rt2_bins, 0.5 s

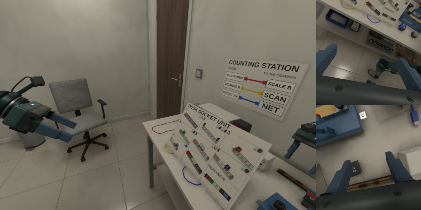R 416 -577 167, -9 34 -94, 97 24 -1, 62. L 455 225 342, 15 -74 -66, -89 -40 24, 110. Base. Camera 121 -8 564, 91 -8 -41, -9 -100 0

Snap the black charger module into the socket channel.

0 88 92 77 121 129 156 111 128 128 128 128 128 128 0 128 128 128
